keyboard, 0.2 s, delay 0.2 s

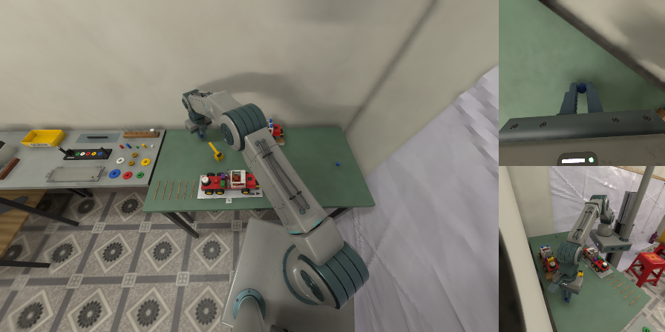R -234 646 603, -11 99 12, 76 0 65, 14. Base. Camera 675, 1 84 54, 100 -1 0

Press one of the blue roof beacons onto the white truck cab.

> d24 r31 s32 e5 x14
